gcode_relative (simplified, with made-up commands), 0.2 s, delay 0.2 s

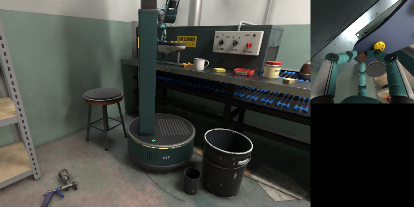R 44 507 883, -1 0 -100, -40 -91 0, 31, tips 0 -24 152, 20 12 152, -21 12 152. Base. Camera -197 -1219 910, 11 93 -35, 99 -11 3

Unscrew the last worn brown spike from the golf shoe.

G91 G1 X-0.3 Y0.2 Z1.0 A-0.4 B-0.1 C-24.1 S32.5
